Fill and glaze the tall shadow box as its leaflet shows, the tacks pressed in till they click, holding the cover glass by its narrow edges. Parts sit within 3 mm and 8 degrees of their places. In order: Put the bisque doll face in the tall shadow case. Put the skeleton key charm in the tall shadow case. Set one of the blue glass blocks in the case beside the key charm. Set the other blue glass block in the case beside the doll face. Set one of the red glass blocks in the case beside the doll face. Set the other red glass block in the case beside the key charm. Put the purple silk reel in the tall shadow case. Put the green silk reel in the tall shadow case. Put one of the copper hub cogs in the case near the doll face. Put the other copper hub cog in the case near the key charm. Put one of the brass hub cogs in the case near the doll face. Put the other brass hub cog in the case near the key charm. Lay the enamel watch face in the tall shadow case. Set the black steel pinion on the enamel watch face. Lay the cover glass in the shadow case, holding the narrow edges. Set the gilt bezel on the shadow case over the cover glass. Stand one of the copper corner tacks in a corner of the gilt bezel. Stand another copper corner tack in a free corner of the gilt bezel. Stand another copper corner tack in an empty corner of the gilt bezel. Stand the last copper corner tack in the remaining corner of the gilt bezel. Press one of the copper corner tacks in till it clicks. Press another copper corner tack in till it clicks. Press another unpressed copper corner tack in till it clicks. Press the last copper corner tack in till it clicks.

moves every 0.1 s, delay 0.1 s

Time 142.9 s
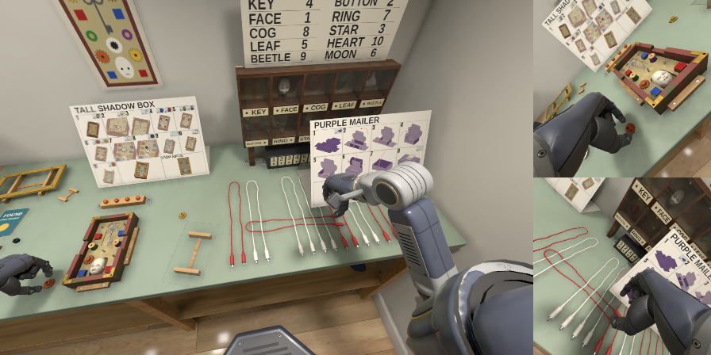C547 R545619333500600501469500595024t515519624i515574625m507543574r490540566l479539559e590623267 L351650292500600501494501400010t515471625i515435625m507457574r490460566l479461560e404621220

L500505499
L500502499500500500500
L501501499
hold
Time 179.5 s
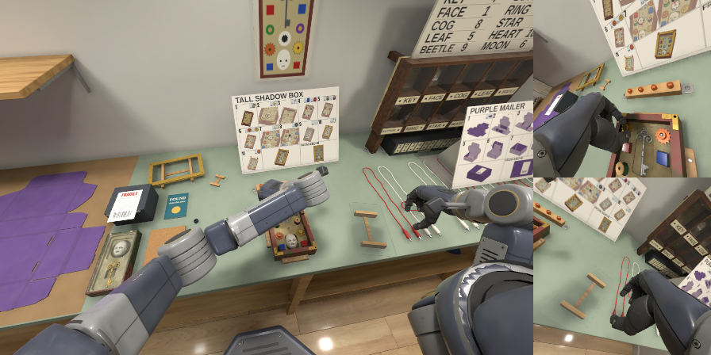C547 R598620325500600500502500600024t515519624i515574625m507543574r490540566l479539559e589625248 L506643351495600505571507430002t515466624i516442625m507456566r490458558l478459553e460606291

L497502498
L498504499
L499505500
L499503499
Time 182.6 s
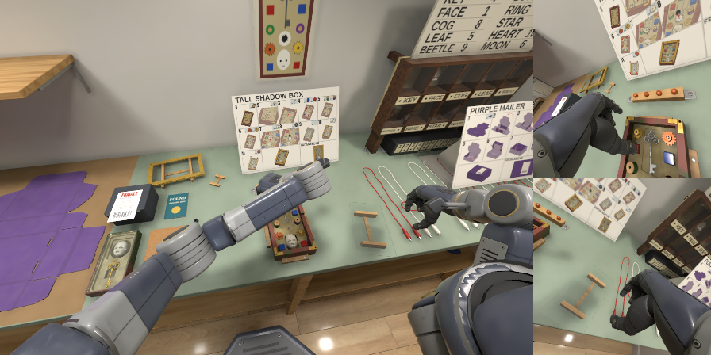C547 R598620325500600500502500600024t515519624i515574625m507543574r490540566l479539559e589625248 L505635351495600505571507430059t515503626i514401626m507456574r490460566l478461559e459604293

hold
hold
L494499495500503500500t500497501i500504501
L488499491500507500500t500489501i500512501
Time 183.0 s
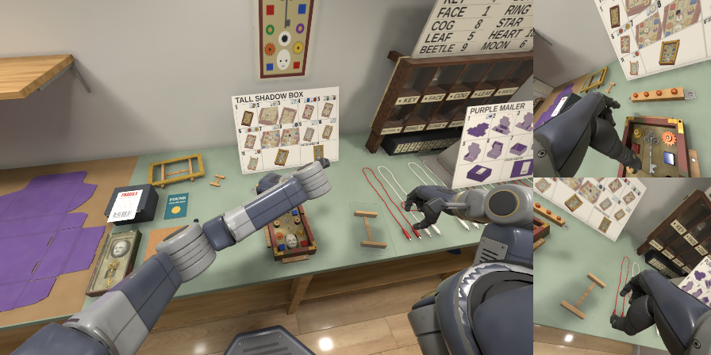C547 R598620325500600500502500600024t515519624i515574625m507543574r490540566l479539559e589625248 L505635351496600505570507429071t515512623i515396624m507456574r490460566l478461559e458605292

L481500487500510500500t500489501i500512500
L475500483499513500500t500488500i500508499e464516490
L471500480499516500500t500491496i500508489e459517486
L470500479499517500500t500489490i500512482e459518481
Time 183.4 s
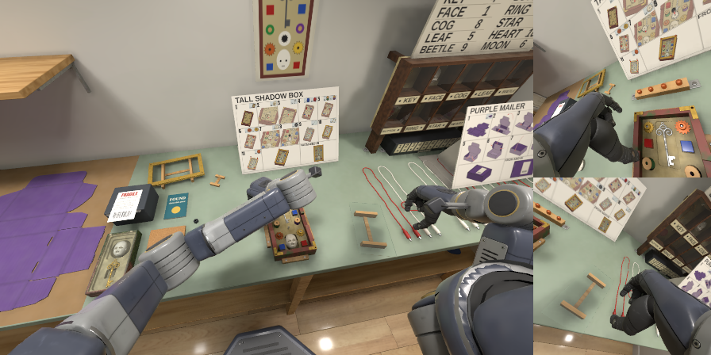C547 R598620325500600500502500600024t515519624i515574625m507543574r490540566l479539559e589625248 L494635343497600505554506416048t515497624i515412624m507456574r490460566l478461559e443612287

L470500479499517500500t501487483i501511484e461517476
L469500478499517500500i501509491e462516472
L469500478499517500500t501491491i501504498
L470500479499517499500t500496497i501503500
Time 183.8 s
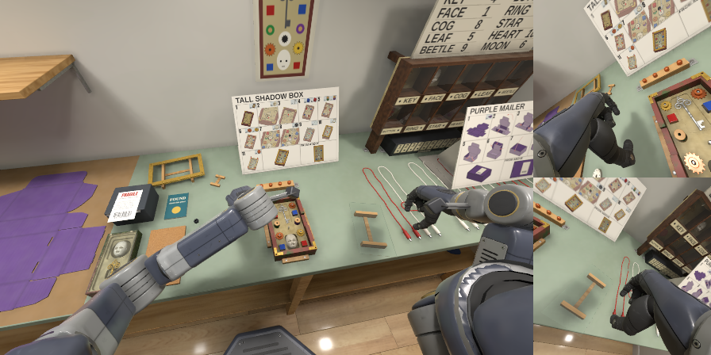C547 R598620325500600500502500600024t515519624i515574625m507543574r490540566l479539559e589625248 L483635335498600505533505406029t516485608i516424608m507456574r490460566l478461559e426620275

L469500479499517499500t500496499
L468500479499517500500t500499499i500503499e473511458
L469500479499517501500t500495499i500507498m500500498r500500498l501500499e476508457
L469500479499517500500t500500499i500502499m499500500r500500501l501500500e481506455
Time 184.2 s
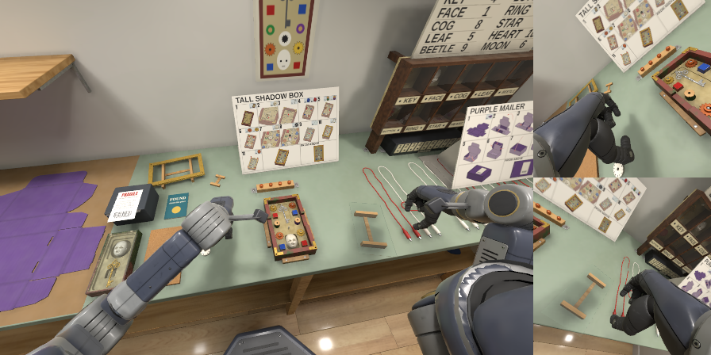C547 R598620325500600500502500600024t515519624i515574625m507543574r490540566l479539559e589625248 L470635326500600504507504400024t516480606i517427607m507456574r490460566l478461559e415625255

L468500479499517500500t500499500i500498500r500500501
L469502479499517500500t500501500i499496501m500500501l500500501
L475511483499513500500
L481521488499509500500
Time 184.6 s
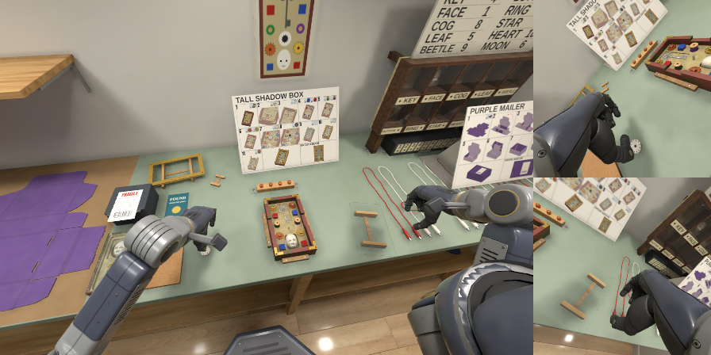C547 R598620325500600500502500600024t515519624i515574625m507543574r490540566l479539559e589625249 L456638317501600503479503402023t516479606i516427607m506456574r490460566l479461560e410626235

L489526494499505500500e495497473
L496527498
L499519499
L499510499
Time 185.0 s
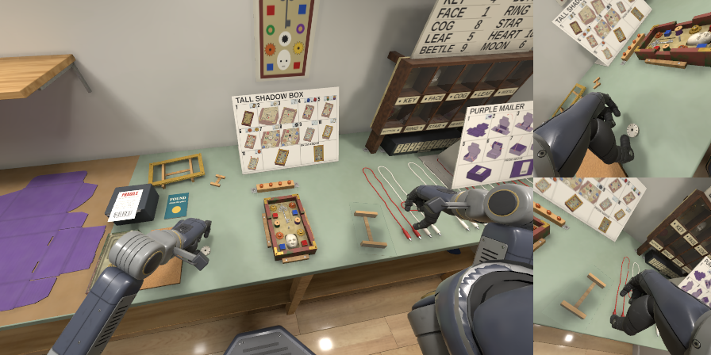C547 R598620325500600500502500600024t515519624i515574625m507543574r490540566l479539559e589625249 L453648315501600502474502403023t516479606i516427608m506456574r490460566l479461560e409625226

L499504499
L499502499
hold
hold
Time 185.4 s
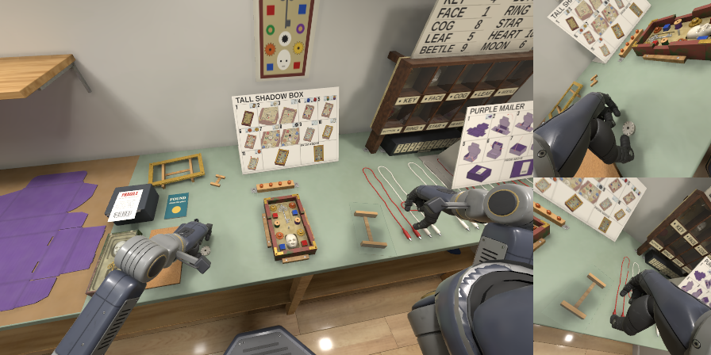C547 R598620325500600500502500600024t515519624i515574625m507543574r490540566l479539559e589625249 L453650315501600502475502403023t516479606i516427608m506456574r490460566l479461560e408625225

hold
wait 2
L500505499
L500511499500500501500
L499513499
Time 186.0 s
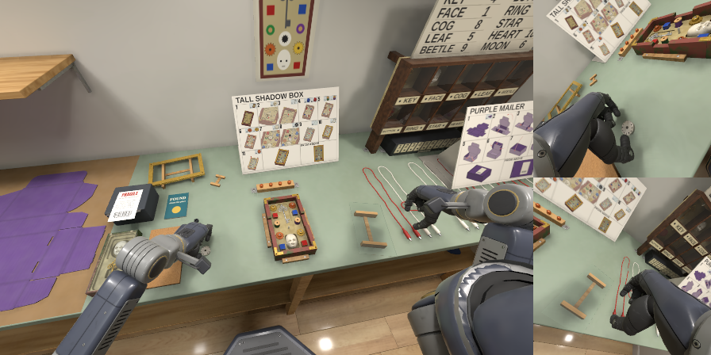C547 R598620325500600500502500600024t515519624i515574625m507543574r490540566l479539559e589625249 L453653315500600502475502403023t516479606i516427608m506456574r490460566l479461560e408625225

L500512500
L500509500
L500505499
L499502499
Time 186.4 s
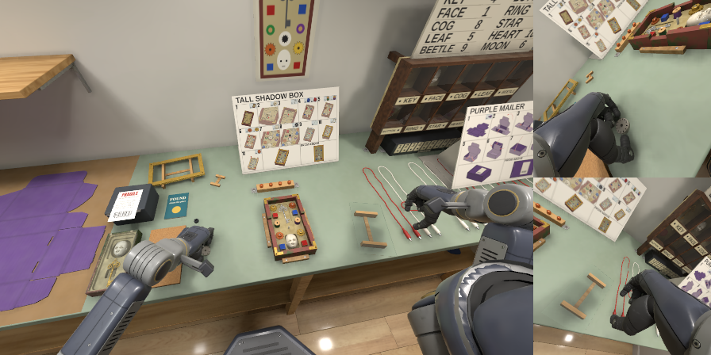C547 R598620325500600500502500600024t515519624i515574625m507543574r490540566l479539559e589625249 L453656315500600502475502403023t516479606i516427608m506456574r490460566l479461560e408625224

hold
L500500499
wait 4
L501500499
hold
hold
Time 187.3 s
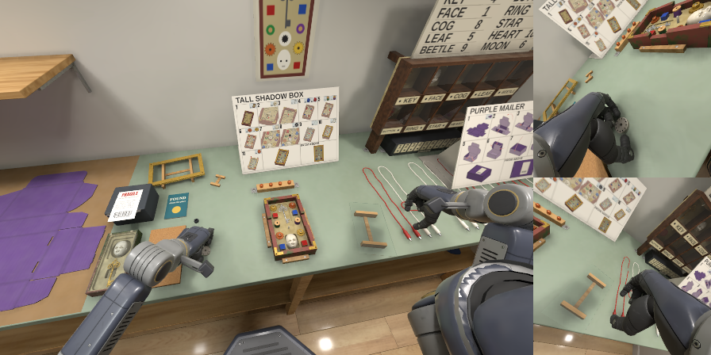C547 R598620325500600500502500600024t515519624i515574625m507543574r490540566l479539559e589625249 L453657315500600502475502403023t516479606i516427607m506456574r490460566l479461560e408625224

hold
Lt501495500i501505500
hold
hold
Li500505500
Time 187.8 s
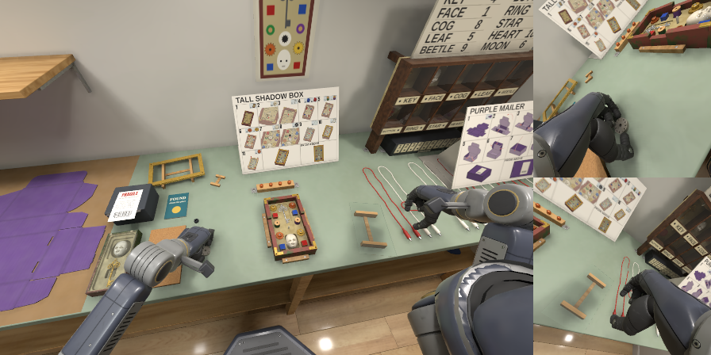C547 R598620325500600500502500600024t515519624i515574625m507543574r490540566l479539559e589625249 L454657315500600502475502403016t517475606i517431607m506456574r490460566l479461560e408625224

Lt500499500i500505500
Lt500498500i500502500
Lt500501500r500500499l500500499
Lt500498499i500502499m500500497r500500497l500500497
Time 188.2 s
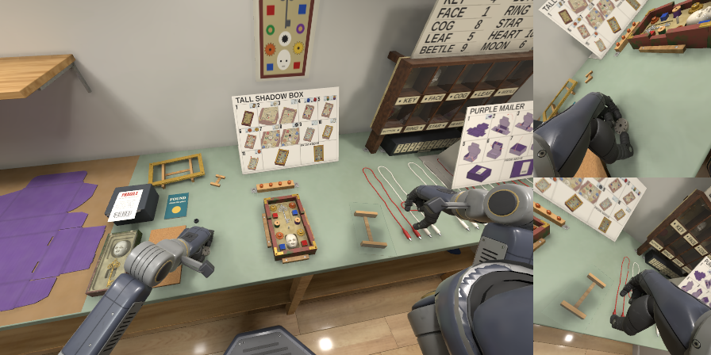C547 R598620325500600500502500600024t515519624i515574625m507543574r490540566l479539559e589625249 L454657315500600502475502403015t517475606i517433608m506456574r490460566l479461560e408625224

L499497499l501500497
L499493499t501496499i501504499m500500497r500500497
L500484499i501505499m500500497r500500497l501499498
L500474500t500497499m500500497l500500498
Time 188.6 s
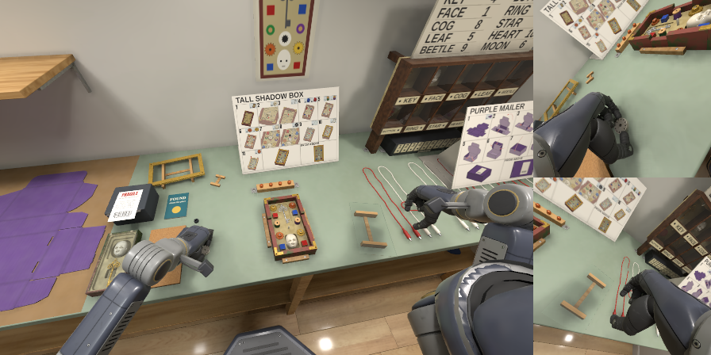C547 R598620325500600500502500600024t515519624i515574625m507543574r490540566l479539559e589625249 L453651315500600502475502403014t518474606i518434608m506456570r490460562l479460556e408625225

L502466500501501500500m500500497r500500497l500500498
L505461500500503500500m500500497r500500497l500500498
L513467502500507500500
L524481506500512500500m500500497r500499498l500499498
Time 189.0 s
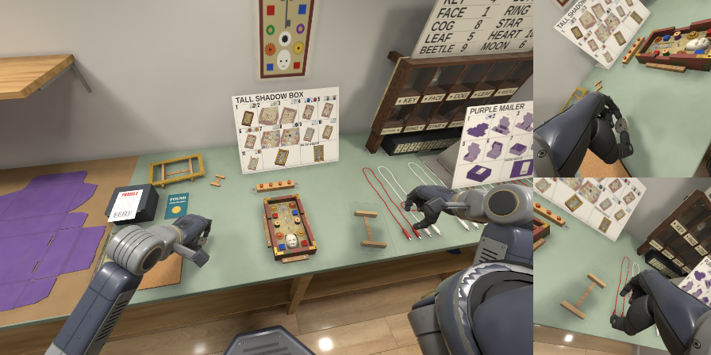C547 R598620325500600500502500600024t515519624i515574625m507543574r490540566l479539559e589625249 L457638316501600502469502405013t518473606i518434608m506456567r490460559l479460554e408625235

L531493508500515500500
L534498509500518500500
L536500509500519500500m500499499r500499499l500499499
L536500508501518500500
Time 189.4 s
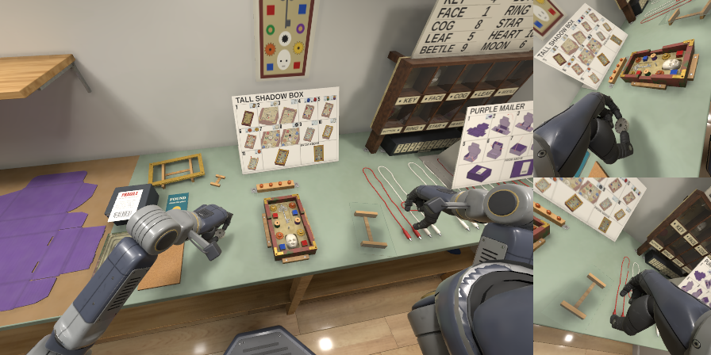C547 R598620325500600500502500600024t515519624i515574625m507543574r490540566l479539559e589625249 L471636320500600501445501416013t518473606i518434608m506456565r490459558l478459552e407622251

L536499508501518499500
L536499509500518499500
L536500509500518499500e506485535
L535500509501518499500e508484534
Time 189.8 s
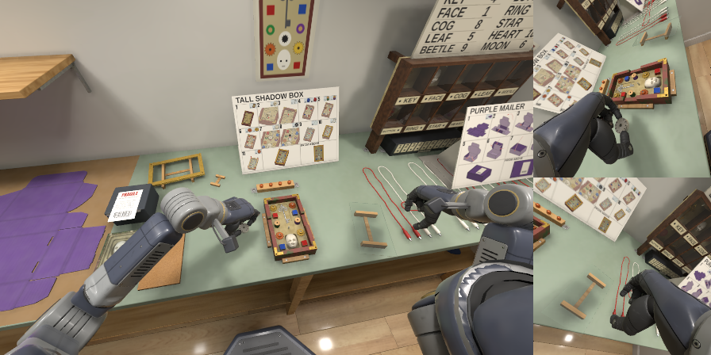C547 R598620325500600500502500600024t515519624i515574625m507543574r490540566l479539559e589625248 L488636325501600501424501435014t518473606i518434608m506455564r490458558l478459552e409616267

L535499509501518499500
L535499508500519500500
L535500508500519500500
L535500509501518499500
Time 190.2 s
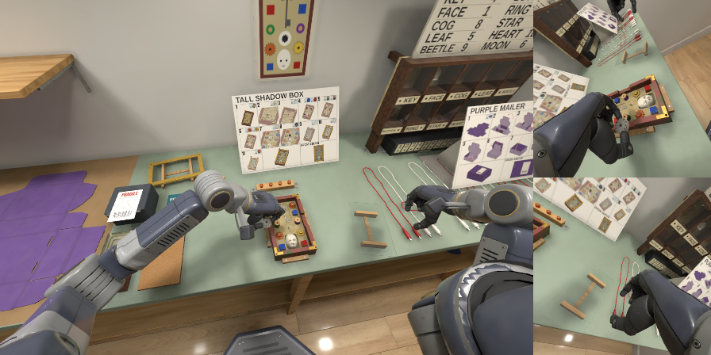C547 R598620325500600500502500600024t515519624i515574625m507543574r490540566l479539559e589625248 L506636329501600501407501463014t518473606i518434608m506455564r490458558l478459552e416609282

L533503508501517499500
L530507507500515499500
L521514504500511499500
L509522502501505500500
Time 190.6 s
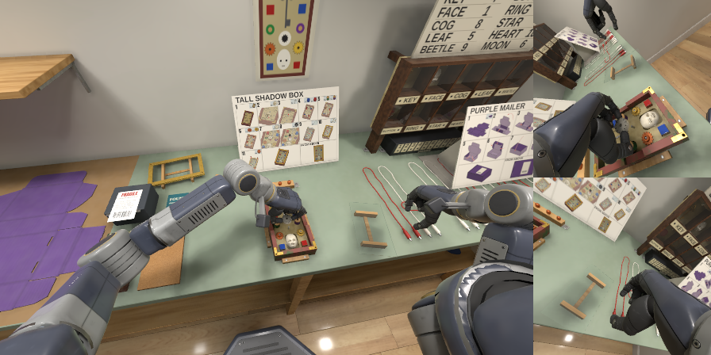C547 R598620325500600500502500600024t515519624i515574625m507543574r490540566l479539559e589625248 L517641333502600500402502482014t518473606i518434608m506455564r490458558l478459552e426605290

L502522499e502505496
L499514498500500499500
L498507499
L499503499
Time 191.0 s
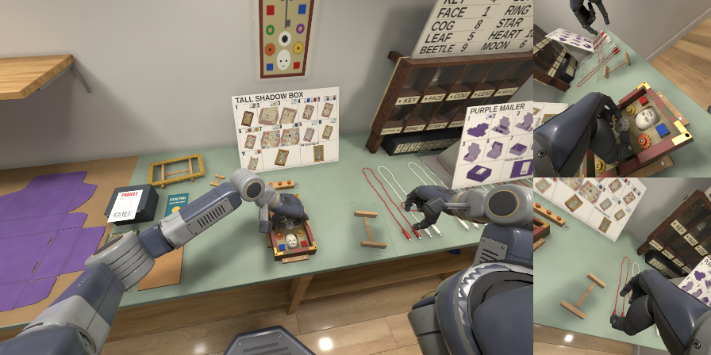C547 R598620325500600500502500600024t515519624i515574625m507543574r490540566l479539559e589625248 L518647333502600500402502482014t518473606i518434608m506455564r490458558l478459552e427607288

L500501499
hold
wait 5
L499499499
L498499499
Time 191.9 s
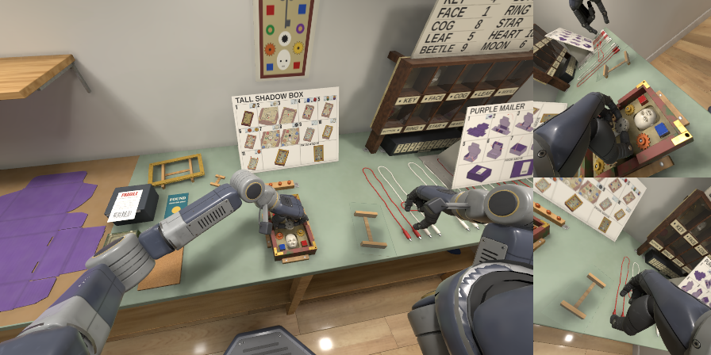C547 R598620325500600500502500600024t515519624i515574625m507543574r490540566l479539559e589625248 L518648333502600500402502482014t518473606i518434608m506455564r490458558l478459552e427608288

hold
hold
hold
L500501499
L499503499501500501500
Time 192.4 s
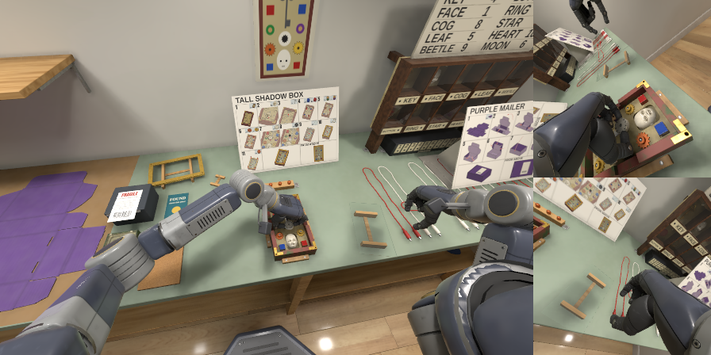C547 R598620325500600500502500600024t515519624i515574625m507543574r490540566l479539559e589625248 L518648333502600501402502482014t518473606i518434608m506455564r490458558l478459552e427608288

L499505499501501501500
L499505499501501500500
L499504499
L499503499
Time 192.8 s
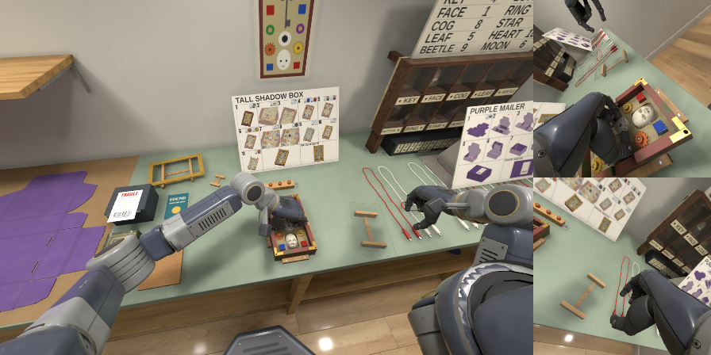C547 R598620325500600500502500600024t515519624i515574625m507543574r490540566l479539559e589625248 L518650333501600502401502483014t518473606i518434608m506455564r490458558l478459552e427608287

hold
hold
hold
Lt499499500i500503499
Lt500499500i500501500
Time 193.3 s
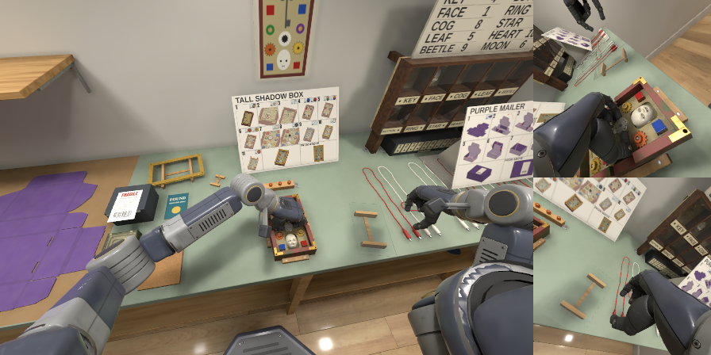C547 R598620325500600500502500600024t515519624i515574625m507543574r490540566l479539559e589625248 L518651333501600502401502483014t517473607i517434608m506455564r490458558l478459552e427609287

L500499499t500502500i500498500
Lt500503500i500497500
Lt500504500i500497500
Li500498500
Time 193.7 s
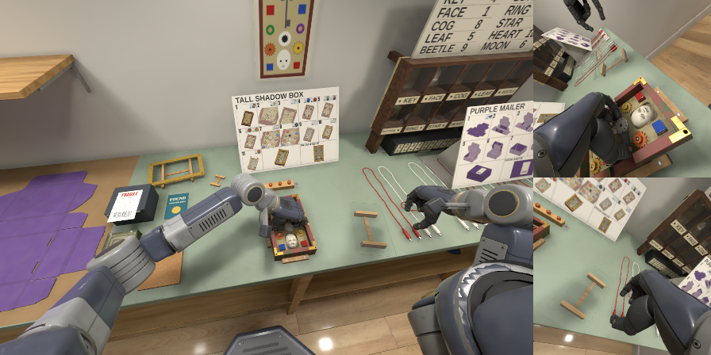C547 R598620325500600500502500600024t515519624i515574625m507543574r490540566l479539559e589625248 L518650333501600502401502483017t517475607i517431608m506455564r490458558l478459552e427609287

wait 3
Lt499502500
hold
hold
L499490499t500499500i500503499m500501510r500501508l501502508
L498480499t500492498i501510496m500501508r500501507l501502506
